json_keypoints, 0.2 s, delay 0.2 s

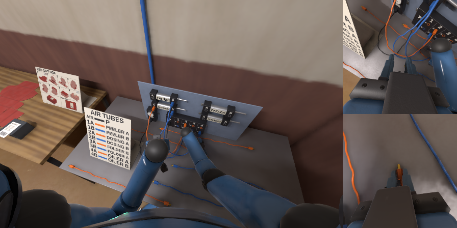R 461 -200 769, -26 -59 -77, -91 41 0, 17. L 402 80 1034, 53 9 -84, 17 -98 0, 30. Base. Camera 106 3 1638, 62 3 -78, 4 -100 0
{"right": {"points": [491.9, -130.2, 861.5, 477.5, -208.0, 769.5, 444.0, -192.9, 769.3]}, "left": {"points": [338.3, 68.5, 1135.2, 406.8, 54.9, 1034.4, 398.0, 104.5, 1034.3]}, "base": [0.0, 0.0, 0.000]}

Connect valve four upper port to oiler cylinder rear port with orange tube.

{"right": {"points": [487.9, -133.2, 877.2, 466.4, -207.7, 785.1, 447.7, -199.5, 785.0]}, "left": {"points": [341.0, 69.8, 1135.9, 409.6, 56.5, 1035.1, 400.6, 106.1, 1035.0]}, "base": [-0.2, 0.1, 0.000]}
